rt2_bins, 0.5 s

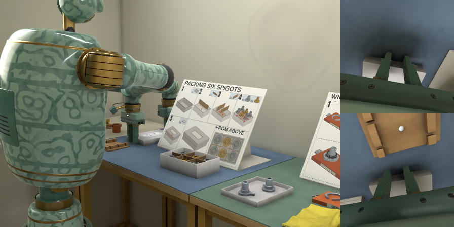R 412 151 18, -1 0 -100, -5 100 0, 26. L 611 160 18, 1 -1 -100, 4 -100 1, 26. Base. Camera -530 -1343 471, 59 78 -19, 80 -61 0

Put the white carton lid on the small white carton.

0 129 127 148 128 128 128 195 126 128 148 128 128 128 196 128 128 128
